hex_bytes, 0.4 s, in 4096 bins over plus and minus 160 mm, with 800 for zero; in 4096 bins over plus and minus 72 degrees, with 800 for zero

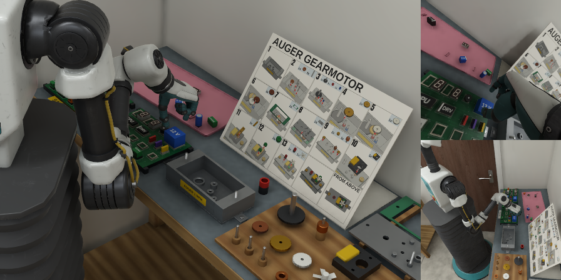R -23 961 1431, -1 100 0, 80 1 60, 26, tips 15 19 125, 15 75 125, 6 44 73, -10 41 63, -22 39 56. Base. Camera 1039, 4 58 81, 100 -6 0

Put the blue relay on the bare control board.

B93ABC7ED7FB800A53D568078597F38077A17F480A80280C8007F780F8017FF816800800800
